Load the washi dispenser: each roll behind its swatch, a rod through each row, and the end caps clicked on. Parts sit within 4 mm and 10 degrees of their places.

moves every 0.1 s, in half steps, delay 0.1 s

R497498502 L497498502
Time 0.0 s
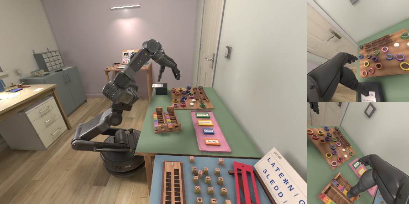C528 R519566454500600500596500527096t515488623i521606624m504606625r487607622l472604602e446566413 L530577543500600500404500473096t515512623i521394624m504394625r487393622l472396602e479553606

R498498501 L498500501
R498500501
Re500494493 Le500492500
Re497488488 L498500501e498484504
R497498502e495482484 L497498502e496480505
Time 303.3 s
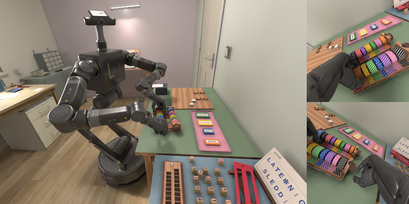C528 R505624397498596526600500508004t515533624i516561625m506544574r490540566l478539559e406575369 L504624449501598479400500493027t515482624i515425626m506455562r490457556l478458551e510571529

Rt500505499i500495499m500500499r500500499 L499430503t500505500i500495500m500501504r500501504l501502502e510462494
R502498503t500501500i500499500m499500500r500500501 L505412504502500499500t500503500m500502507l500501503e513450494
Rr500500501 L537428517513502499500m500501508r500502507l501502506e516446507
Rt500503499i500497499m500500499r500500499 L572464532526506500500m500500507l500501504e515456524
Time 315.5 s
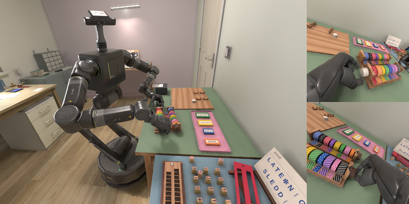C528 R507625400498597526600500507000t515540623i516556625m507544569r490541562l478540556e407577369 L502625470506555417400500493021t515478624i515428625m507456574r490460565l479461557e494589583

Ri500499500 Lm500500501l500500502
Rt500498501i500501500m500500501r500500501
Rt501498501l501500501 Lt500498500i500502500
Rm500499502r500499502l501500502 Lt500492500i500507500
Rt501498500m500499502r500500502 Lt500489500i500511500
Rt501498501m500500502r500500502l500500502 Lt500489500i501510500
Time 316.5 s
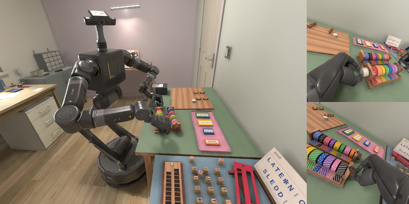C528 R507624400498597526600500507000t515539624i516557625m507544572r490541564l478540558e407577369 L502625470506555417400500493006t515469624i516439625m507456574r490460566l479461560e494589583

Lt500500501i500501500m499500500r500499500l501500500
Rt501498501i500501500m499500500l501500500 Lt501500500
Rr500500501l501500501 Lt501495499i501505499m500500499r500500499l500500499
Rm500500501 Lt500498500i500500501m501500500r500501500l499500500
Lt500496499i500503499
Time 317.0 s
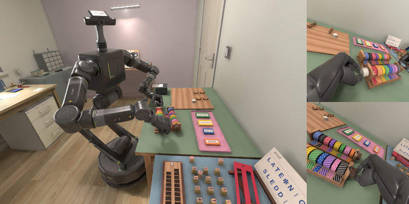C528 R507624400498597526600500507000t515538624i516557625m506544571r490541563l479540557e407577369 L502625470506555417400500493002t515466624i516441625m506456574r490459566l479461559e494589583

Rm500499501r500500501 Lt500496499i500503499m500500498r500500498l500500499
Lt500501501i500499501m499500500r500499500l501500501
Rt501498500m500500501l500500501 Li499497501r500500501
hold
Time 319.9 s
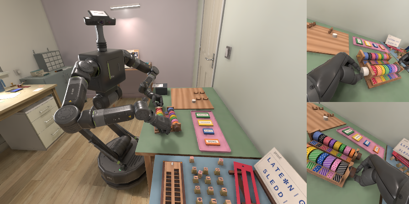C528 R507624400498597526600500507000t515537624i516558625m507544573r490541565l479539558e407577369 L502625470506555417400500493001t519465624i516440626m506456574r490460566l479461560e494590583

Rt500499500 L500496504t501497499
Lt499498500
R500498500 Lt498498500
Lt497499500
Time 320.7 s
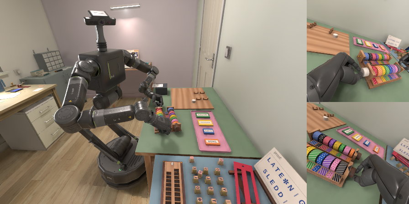C528 R507625400498597526600500507000t515536624i516558625m507544573r490541565l479539559e407577369 L503625470506555417400500493000t517463624i516441626m506456574r490460566l479461560e493590584

L498500501
Le505496497
hold
hold
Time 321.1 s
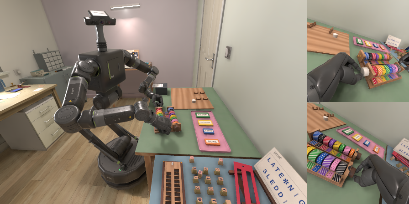C528 R507625400498597526600500507001t515535624i516559625m507544574r490540566l478539559e407577369 L502626470506555417400500493002t516465625i516441626m506456574r490460566l479461560e494590583

Lt499505500i499496500
Lt499510500i499490500
Lt499513500i499487500
Lt500510500
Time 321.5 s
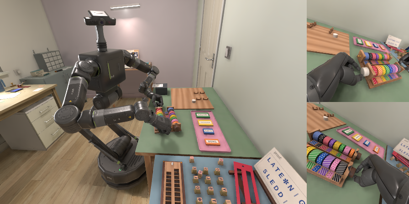C528 R507624400498597526600500507001t515535624i516559625m507544574r490540566l478539559e407577369 L502625470506555417400500493008t515469625i515437626m506456575r490460566l479461560e494589583

hold
hold
hold
hold
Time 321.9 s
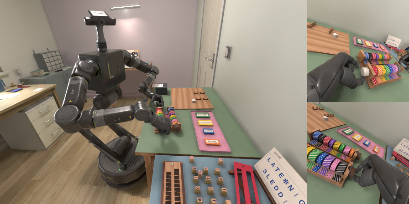C528 R507625400498597526600500507001t515535624i516559625m507544574r490540566l478539559e407577369 L502625470506555417400500493022t515479625i515427626m506456575r490460566l479461560e494589583

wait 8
L500498496
L500498488
L500498481
L501500478
L501500483
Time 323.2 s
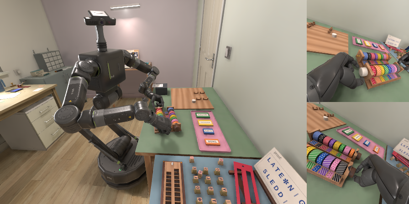C528 R507625400498597526600500507001t515535624i516559625m507544574r490540566l478539559e407577369 L502625468506555417400500493022t515479625i515427626m506456575r490460566l479461560e494591581

L499498491
hold
hold
hold
hold
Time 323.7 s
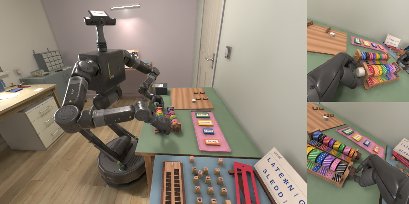C528 R507625400498597526600500507001t515535624i516559625m507544574r490540566l478539559e407577369 L503626466506555417400500493022t515479625i515427626m506456575r490460566l479461560e495592579

Lt500493500i500508500
hold
Li500508499
Lt500498500
Lt500494499i501509498m500500499r500499499l500500499
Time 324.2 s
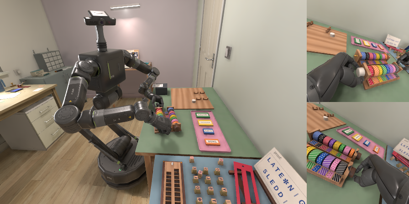C528 R507625400498597526600500507001t515535624i516559625m507544574r490540566l478539559e407577369 L503626466506555417400500493015t515475625i515433626m506456574r490460566l479461560e495592579

Lt501489497i502512497m500500497r500500497l500500497
Lt501487496i502514496
Lm500500497r500500497l501500497
Lt501486497m500500497r500500497l501499497
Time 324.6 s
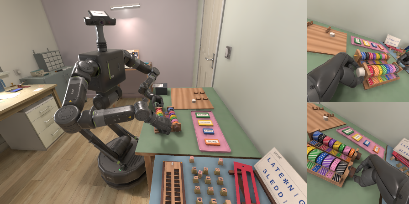C528 R507625400498597526600500507001t515535624i516559625m507544574r490540566l478539559e407577369 L503626465506555417400500493014t515474624i515434626m506456572r491460564l479461557e495592578

Lt501487497m500500497
L499498506m500500497r499500497l500500498
L498498508m500500497r499500497l500500498
hold
L500498507t500487497m500500497r500499498l500499498
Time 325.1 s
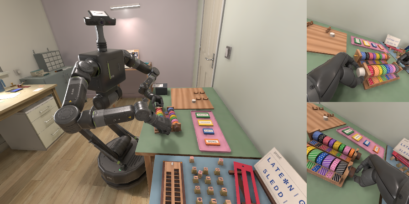C528 R507625400498597526600500507001t515535624i516559625m507544574r490540566l478539559e407577369 L502626466506555417400500493014t516474624i515434626m506456567r490460559l479460554e495592579

hold
Lm500500497r500499498l500499498
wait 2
R507496493 Lt500493499i501507499
R518496484 Lt500501500i500501500m500500501r500500501l500500501
R541496486e538500507 Li500499500
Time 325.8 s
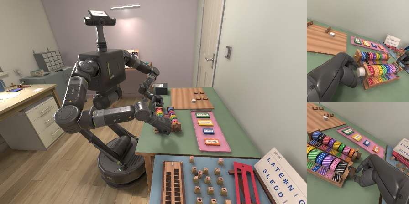C528 R507625399498597526600500507001t515535624i516559625m507544574r490540566l478539559e408577369 L503626466506555417400500493014t516475625i515434626m506456563r490459556l478459551e495592579

R558498499 L500496507t500502500i500499500
R570498506 L499482513t500502500i500498500
R568498507 L499464517t500502500i500498500e507480512
R558496506 L496436524t500506499i500493499m500500504r500500502l501501502e514466519
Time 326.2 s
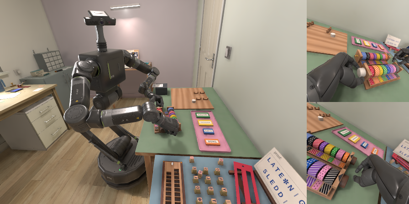C528 R518625398498596526600500507001t515535624i516559625m507544574r490540566l478539559e418578372 L503625467506555417400500493018t515477625i515432626m506456564r490459557l478459552e495591580

R544498506 L499418529502500499500t500504499m500500506l501502503e518454522
R524498504 L519426526513500499500t500502500m500500506r500501506l500501502
L539448520525502498500m500500506r500501504l501502503
L552476515535504499500r500501503l501502503
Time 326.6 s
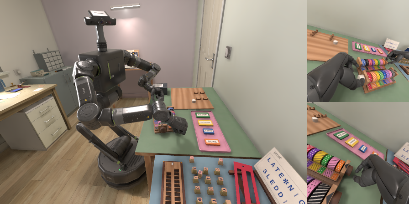C528 R528624399498596526600500507001t515535624i516559625m507544575r490540566l478539559e427579376 L504611472506558419400501493026t515482624i515425625m506456570r490460560l479460555e498582584

L559490515539504499500m500500503r500500502
L562496515540504500500r500500502l500500502
L557498516540502500500e529448479
L555498515540502500500r500499501e528450473
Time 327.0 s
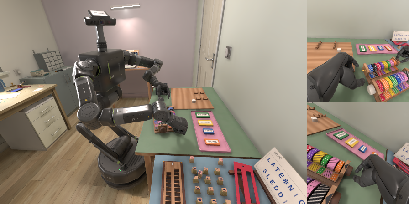C528 R528625399498597526600500507001t515535624i516559625m507544575r490540566l478539559e427579376 L516609476505577436400502496025t515481625i515425625m506457574r490461564l479462558e505571582

L553500514541504498500r500499501l500499501e526456470
L555500513541504498500e524462466
L555500513541502498500e523464462
L555498513539502499500
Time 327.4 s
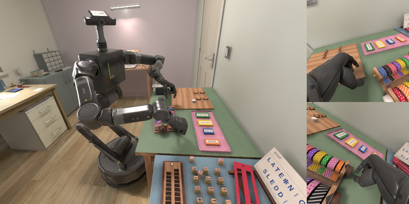C528 R528625399498597526600500507001t515535624i516559625m507544575r490540566l478539559e427579376 L527610479504592461400504499025t515481625i515425625m506457574r490460566l479461559e510562577

L555500513540502500500
L552502512540502500500
L552500512539504499500
L553500514541504498500
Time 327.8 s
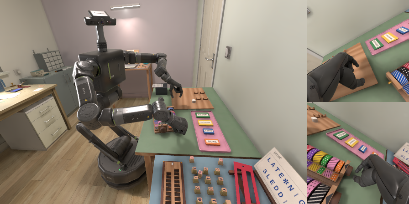C528 R528625399498597526600500507001t515535624i516559625m507544575r490540566l478539559e427579376 L539611483503599488400504501025t515481625i515425625m506457574r490460566l479461559e514556568

L553502514541502498500
L552504512541502498500
L555504513539504499500e508480445
L555502513539504499500e506480442
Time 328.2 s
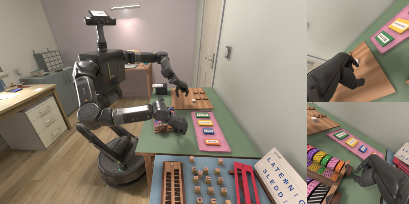C528 R528625398498597526600500507001t515535624i516559625m507544575r490540566l478539559e427579376 L550611486504599517400503505025t515481625i515425625m506457574r490460566l479461559e516552558

L556502514539502499500
L556504514538502497500
L557510516538504497500
L559524515539504499500
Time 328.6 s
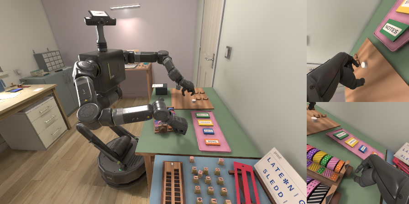C528 R528625398498597526600500507001t515535624i516559625m507544575r490540566l478539559e427579376 L562612490505590543400502507025t515481625i515425625m506457574r490460566l479461559e517549546

L555540515537504498500
L540554510527502497500
L524560508515502498500
L510554505506502498500
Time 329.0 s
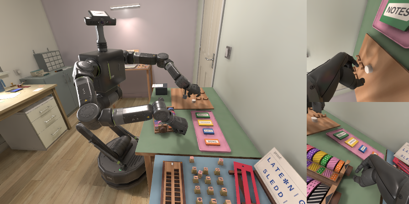C528 R528625398498597526600500507001t515535624i516559625m507544575r490540566l478539559e427579376 L573619493506576564400500510025t515481625i515425625m506457574r490460566l479461559e515554533

L503542505
L498524501e494510487
hold
hold
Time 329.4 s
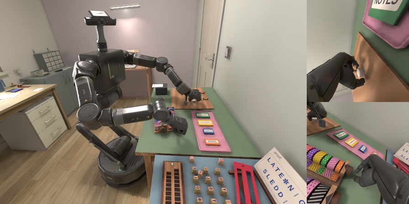C528 R528625398498597526600500507001t515535624i516559625m507544575r490540566l478539559e427579376 L574628494507574567401500510025t515481625i515425625m506457574r490460566l479461559e513560529

hold
hold
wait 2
L498496504
hold
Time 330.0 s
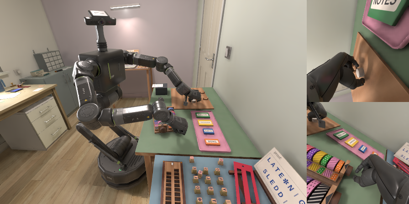C528 R528625398498597526600500507001t515535624i516559625m507544575r490540566l478539559e427579376 L574628493507574566401500511025t515481625i515425625m506457574r490460566l479461559e513559529

hold
hold
Lt500494500i500504500
hold
Li500504500
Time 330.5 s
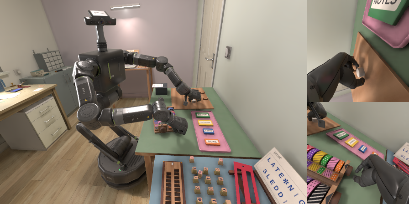C528 R528625398498597526600500507001t515535624i516559625m507544575r490540566l478539559e427579376 L574628493507574566401500511022t515478625i515427625m506457574r490460566l479461559e513559529

Lt500495500i500504500
Li500504500
Lt500496500i500504500
Lt500498499i500502499
Lt500493498i501506499m500500499r500500499l500500499
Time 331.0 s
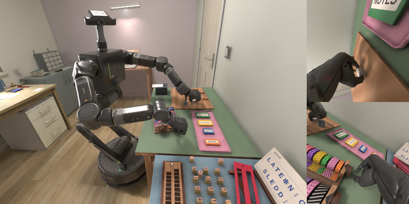C528 R528625398498597526600500507001t515535624i516559625m507544575r490540566l478539559e427579376 L574628493507574566401500511015t515474625i515430625m506457574r490460566l479461559e513559529

Lt500488497i501511498m500500497r500500497l500500497
Lt501488497i502512497l501500497
Lt501488497i501513497m500500497r500500497
Lt501487497m500500497r500500497l501499498
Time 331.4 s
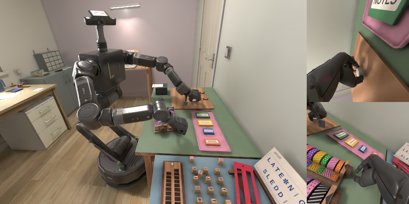C528 R528625398498597526600500507001t515535624i516559625m507544575r490540566l478539559e427579376 L574628493507574566401500511013t515472624i515431625m506456572r490460563l479461557e513559529

L499488503m500500497l500500498
L499474503m500500497r500500497l500500498
L494450502496498500500m500500497r500500497l500500498
L485428498488498500500
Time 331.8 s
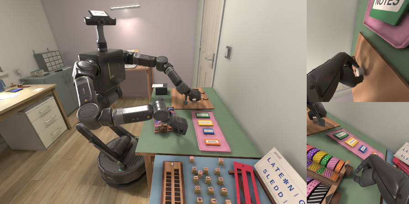C528 R528625398498597526600500507001t515535624i516559625m507544575r490540566l478539559e427579376 L574626493507574566401500511013t515472624i515432625m507456568r491460560l479461554e514558530

L473420495479498501500i502513497m500500497r499499498l500499498
L461436494469498500500
L455456493465496501500
L454472491462496500500m500499498r500499498l500499499e505484556
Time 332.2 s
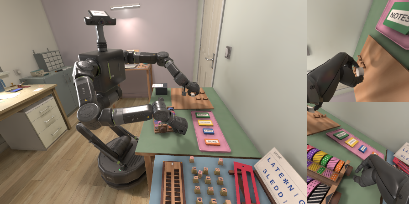C528 R528625398498597526600500507001t515535624i516559625m507544575r490540566l478539559e427579376 L568612491507585553400502509013t515472624i515432625m507456564r490459558l479460552e516549543

L456484490461496501500
L456488490461496501500
L454492491461496501500r500498499
L455494493461496501500
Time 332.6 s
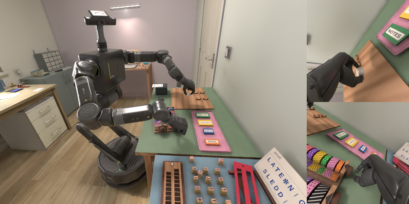C528 R528625398498597526600500507001t515535624i516559625m507544575r490540566l478539559e427579376 L560609489505595532400504506013t515472624i515432625m507455563r490458556l478459551e517549552

L455494493462496503500
L457494492462498503500
L457494492461498501500e490512551
L458496493461496501500
